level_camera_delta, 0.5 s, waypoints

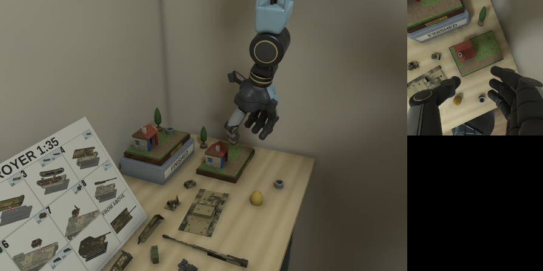R 114 457 881, -14 96 25, 78 -5 63, 63, tips 0 -44 176, 30 42 178, 0 42 178, -30 42 178. Camera 610, -1 47 88, 100 1 0

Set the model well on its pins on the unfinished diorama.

R510506494502507502501t500500500i500499500m500500500r500499500
